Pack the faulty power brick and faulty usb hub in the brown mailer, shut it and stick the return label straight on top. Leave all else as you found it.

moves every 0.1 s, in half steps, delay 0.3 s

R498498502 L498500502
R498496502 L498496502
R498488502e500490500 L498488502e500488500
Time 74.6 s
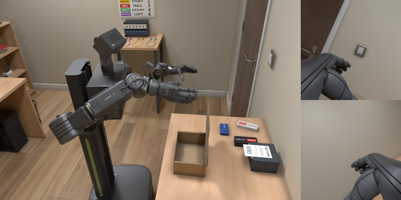C533 R527619452582528550553495416081t513490603i518589604m503590605r489590602l476588586e416635418 L547669576553523419418537457081t513510603i518411604m503411605r489410602l476412586e463724632

R498476502e500478500 L498476502e500476500
R498462502e500462500 L498462502e498462500
R496450501e500452500 L498450502e500452500
R496438501e502444500 L498438502e506444501
R498432502e502440500 L498434502e510440501
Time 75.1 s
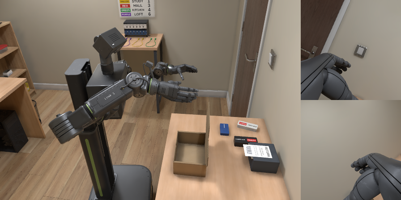C533 R528617452582529550553496416081t513490603i518589604m503590605r489590602l476588586e416632419 L547667577553524419418537457081t513510603i518411604m503411605r489410602l476412586e464721632

R498436502e502442500 L498436500e508442501
R498442502e502444500 L498442500e502444500
R498440502e500444500 L498440502e502444498
R498442502e500444500 L498444502e498446500
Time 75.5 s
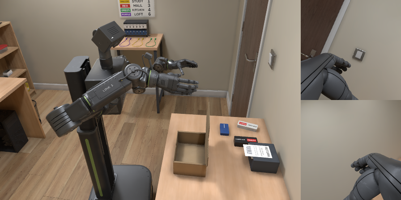C533 R527608452582528550553496416081t513490603i518589604m503590605r489590602l476588586e416625419 L547659577553524419418537457081t513510603i518411604m503411605r489410602l476412586e464714632

R498442502e500444500 L498442502e500446500
R498444502e500446500 L498444502e500446500
R498446502e500446500 L498446502e498446500
R498444502e500446500 L498446502e498446500
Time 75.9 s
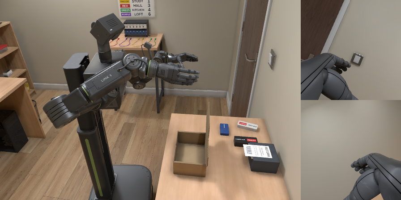C533 R528597452582529550553496416081t513490603i518589604m503590605r489590602l476588586e416613419 L547648576553524419418537457081t513510603i518411604m503411605r489410602l476412586e465703632

R496444501e500446500 L498446502e498446500
R496444501e500446500 L498444502e500446500
R496446501e500446500 L498446502e500446500
R498444502e500446500 L498444502e500446500
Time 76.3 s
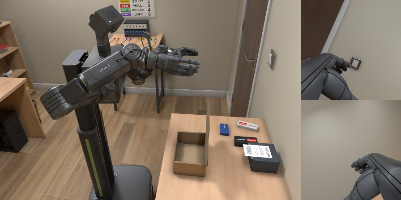C533 R528588452582529550553496416081t513490603i518589604m503590605r489590602l476588586e416604419 L547639577553524419418537457081t513510603i518411604m503411605r489410602l476412586e465694632

R498444502e500446500 L498446502e500446500
R498444502e500446500 L498446502e500446500
R498446502e500448500 L498446502e500448500
R498450502e500450500 L498448502e498448500
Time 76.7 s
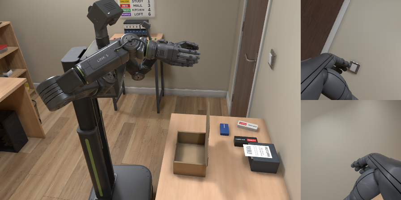C533 R527580452582529550553496416081t513490603i518589604m503590605r489590602l476588586e416595419 L547630577553524419418537457081t513510603i518411604m503411605r489410602l476412586e465685632

R498456502e498452498 L498456502e490452499
R498468502e498462498 L498468500e488460498
R496480501
L496492501
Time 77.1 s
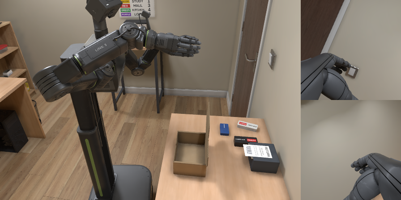C533 R528571452582529550553496416081t513490603i518589604m503590605r489590602l476588586e416587419 L547621577553524419418537457081t513510603i518411604m503411605r489410602l476412586e465676632

hold
L498496502
R498498502
hold
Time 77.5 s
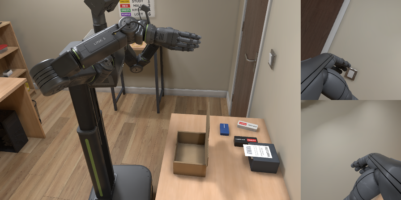C533 R527568452582528550554496416081t513490603i518589604m503590605r489590602l476588586e416584418 L547618576553524419418537457081t513510603i518411604m503411605r489410602l476412586e463673632

hold
B500500498
B500501493
B500503484
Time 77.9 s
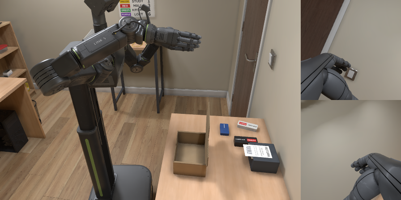C533 R528568452582529550553496416081t513490603i518589604m503590605r489590602l476588586e416584418 L547618576553524419418537457081t513510603i518411604m503411605r489410602l476412586e463673632

B500504474
B501505465
B501506457
B501508448
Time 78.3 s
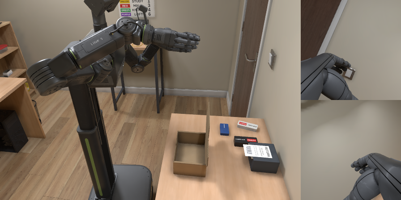C533 R524568448584529547550496413081t513490603i518589604m503590605r489590602l476588586e411584420 L548618572550524417416537460081t513510603i518411604m503411605r489410602l476412586e467673631

B501509441
B502510435
B502510430
B502511424
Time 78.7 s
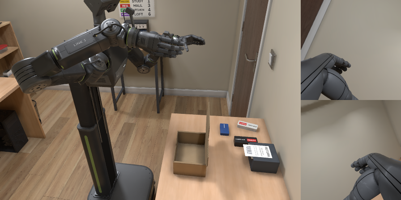C533 R512568439589529536539496408081t513490603i518589604m503590605r489590602l476588586e399584424 L552618559539524411412537471081t513510603i518411604m503411605r489410602l476412586e477673628

B502511420
B502512418
B502512417
B502513416
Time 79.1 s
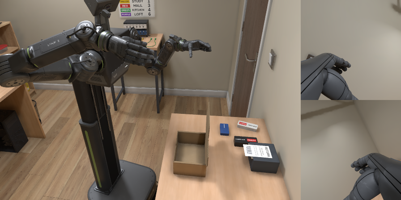C533 R486568425595529514516496401081t513490603i518589604m503590605r489590602l476588586e371584439 L554618532517524404407537493081t513510603i518411604m503411605r489410602l476412586e499673616

B502512416
B502512417
B502512420
B501512423
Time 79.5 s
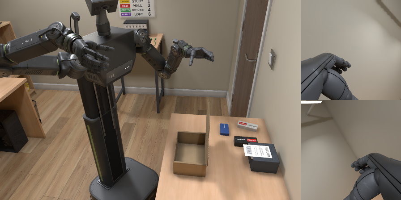C533 R457568418595528490491496401081t513490603i518589604m503590605r489590602l476588586e349584460 L549618505493524403409537516081t513510603i518411604m503411605r489410602l476412586e517673600

B501510428
B501509434
B502509440
L500500502 B501508447
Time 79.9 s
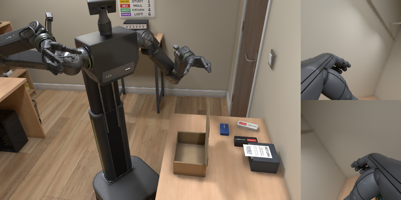C533 R430568418591529469469496405081t513490603i518589604m503590605r489590602l476588586e333584483 L539618482471524407415537536081t513510603i518411604m503411605r489410602l476412586e528673582

B501507455
B501505464
B501504472
B500503482
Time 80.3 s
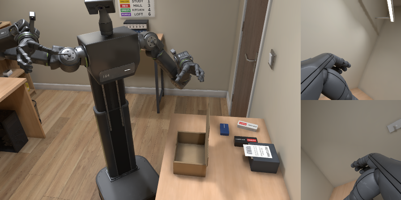C533 R411568421585529455454496411081t513490603i518589604m503590605r489590602l476588586e326584501 L528618467457524413421537549081t513510603i518411604m503411605r489410602l476412586e534673568

B500502491
hold
hold
hold
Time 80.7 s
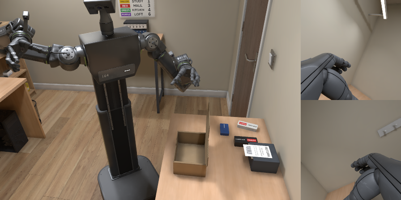C533 R404568423582529450449496414081t513490603i518589604m503590605r489590602l476588586e324584508 L524618463452524416424537554081t513510603i518411604m503411605r489410602l476412586e536673562

hold
hold
hold
Re497512490
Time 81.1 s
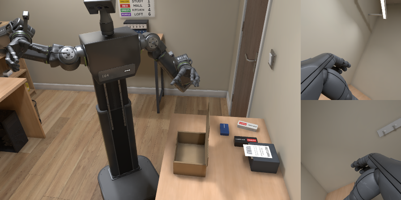C533 R404568423582529450449496414081t513490603i518589604m503590605r489590602l476588586e324584508 L524618463452524416424537554081t513510603i518411604m503411605r489410602l476412586e536673562

Re496526475
Re495540463 Lr500501500
R506506503500498500500e497538463 L504504501500502498500t500496501i500505501m500505500r500505500l500503502
R514518504504496501500e498528471 L508512497503506496500r500505500
R529542506508492499500 L520526491508512489500t500496501l500503502
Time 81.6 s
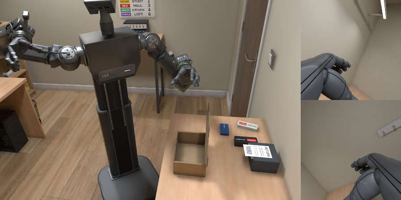C533 R404568423582529450449496414081t513490603i518589604m503590605r489590602l476588586e324587505 L524618463452524416424537554081t513510603i518411604m503411605r489410602l476412586e536673562

R549566509512486500500 L532542486512520484500t500494501i500502500m500500501
R567592510516482498500 L550554487518524476500t500499500i500499500m500501500
R577608509518478499500 L567556496520526473500i500499500
R582616508520478499500 L587544515523522467500
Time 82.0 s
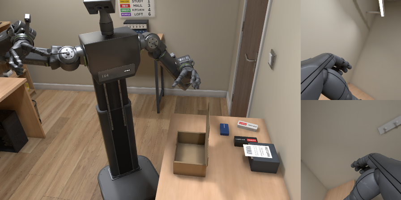C533 R408574424584530454452499412081t513490603i518589604m503590605r489590602l476588586e323591500 L526622461448529420430539559077t513505605i518416605m503415605r489415602l476416588e541669566

R581620510522476499500 L601528539522516461500
R581620510522476499500 L612512561522510457500e563336594
R579620509522476499500e550638408 L617502572521508455500e537364582
R581620510522476499500 L613500571521508455500
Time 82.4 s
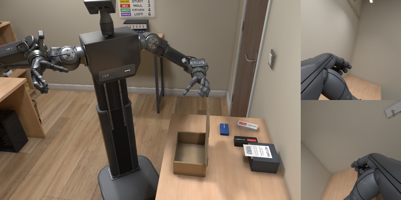C533 R421592425589534468463509407081t513490603i518589604m503590605r489590602l476588586e326600489 L539631462445548431446542573077t513505604i518415605m503416605r489415602l476416588e556649578

R581622510522476499500 L608504564521512455500
R584622508522476499500 L599512555520514456500
R584622508522476499500 L592522546520518456500
R583622510522478499500 L586530537520520456500
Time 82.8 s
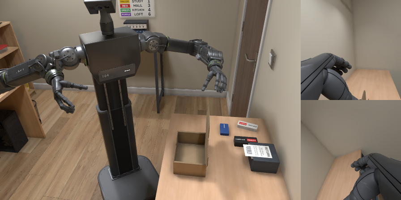C533 R435613426592536485477522405081t513490603i518589604m503590605r489590602l476588586e334622476 L559633473457568440461546580077t513505604i518415605m503416605r489415602l476416588e560633589

R581620510522478499500 L581534530520520456500
R581620510520478499500 L577536527522520457500
R582620508520476499500 L577538527522520457500
R582622508520476499500 L573544525522518457500
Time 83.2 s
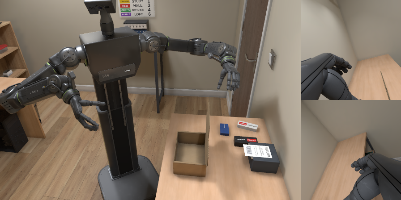C533 R449633428593536502489534407081t513490603i518589604m503590605r489590602l476588586e344638470 L574637479470583453481543588077t513505604i518415605m503416605r489415602l476416588e561631588

R582622508522476499500 L568556522520516456500
R580618508522478499500e568554492 L558576518521512455500e504498486
R576614507520480499500e568546492 L546600515519508452500e499508494
R562594507516482500500 L537618509517504452500e496518497
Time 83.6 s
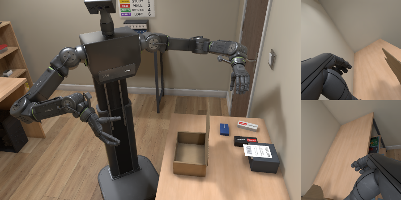C533 R461650429592534518501544410081t513490603i518589604m503590605r489590602l476588586e352648469 L586644483485592464498536593077t513505604i518415605m503416605r489415602l476416588e563628586

R546572505512486500500 L531632507515502450500
R526544502 L527638506515500450500
L525640506515500450500
L523642505515500450500
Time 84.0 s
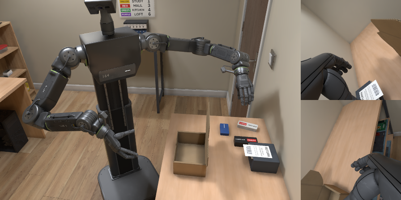C533 R475670430589530533513554417081t513490603i518589604m503590605r489590602l476588586e365657467 L596664485512596475512524596077t513505604i518415605m503416605r489415602l476416588e563631584

L526642504515500450500
L526640502515500454500
L524636501512500457500
L522626499511500467500
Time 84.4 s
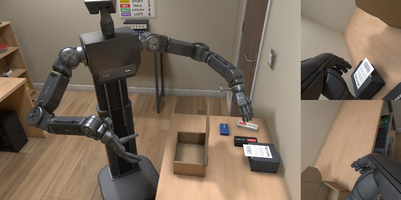C533 R477673430589530535514555418081t513490603i518589604m503590605r489590602l476588586e366658467 L602684486536592482516513598077t513505604i518415605m503416605r489415602l476416588e561637583

L518610499507500477500
L514586498504500486500
L510560499
L506534501
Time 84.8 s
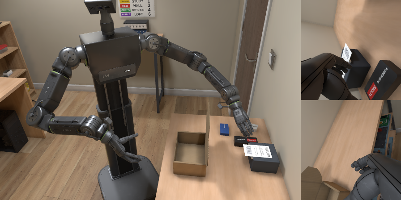C533 R477672430589530535514555418081t513490603i518589604m503590605r489590602l476588586e366658467 L607709486556582488518501598077t513505604i518415605m503416605r489415602l476416588e555651577

hold
hold
L498500502
hold
